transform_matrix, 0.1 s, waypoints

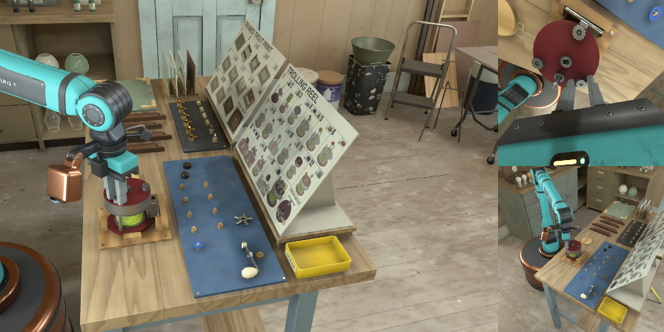R 392 -437 112, 0 0 -100, 32 -95 0, 24. Camera 113 -1252 742, 53 65 -54, 80 -60 6
matrix: 0.948 0.317 -0.003 0.392 0.317 -0.948 0.004 -0.437 -0.001 -0.005 -1.000 0.112; gripper: 0.024

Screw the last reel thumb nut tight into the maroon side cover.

matrix: 0.581 0.814 -0.006 0.392 0.814 -0.581 0.003 -0.437 -0.001 -0.006 -1.000 0.113
